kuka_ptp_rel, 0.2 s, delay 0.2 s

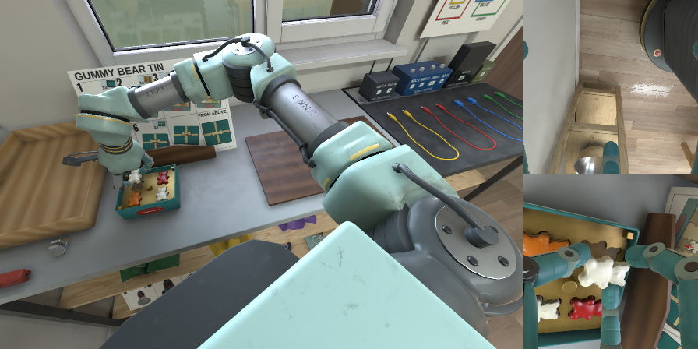R joints 97 13 -105 87 -123 74 -84, 602 22 82, 37 15 -92, 76 -62 20, 38, tips 0 -29 146, 20 12 145, -25 14 146. L joints 36 117 -33 139 -99 93 -68, 223 431 168, 0 0 -100, 30 -95 0, 142, tips 0 82 147, 71 -41 147, -71 -41 147. Torso joints 354. Base. Head -37 50. Camera 86 -43 524, 51 -39 -77, -61 -80 0

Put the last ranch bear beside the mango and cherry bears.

R: PTP_REL {A1 -0.03, A2 -0.14, A3 0.00, A4 -0.19, A5 0.04, A6 0.01, A7 -0.07}
R: GRIP(23.0)
L: PTP_REL {A1 -0.02, A2 -0.02, A3 -0.08, A4 -0.10, A5 -0.01, A6 -0.04, A7 -0.10}
